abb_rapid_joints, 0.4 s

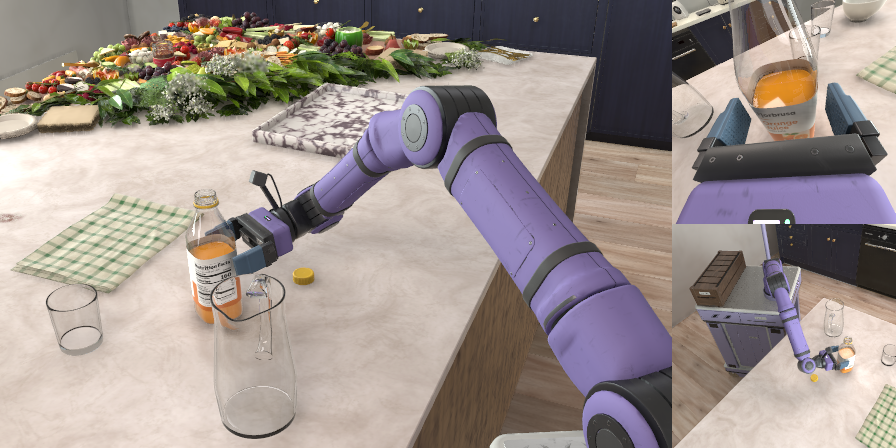R joints 70 64 11 72 73 83 46, 724 -654 113, 84 52 -14, 53 -85 0, 94. Camera 569 497 792, -2 -88 -48, -100 4 -2
MoveAbsJ [69.8,63.7,10.8,71.6,72.6,82.6,46.3], vmax, fine, tool0;
g_MoveTo 94.0;

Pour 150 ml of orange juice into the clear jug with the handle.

MoveAbsJ [68.2,64.3,11.3,71.9,73.5,80.6,45.7], vmax, fine, tool0;
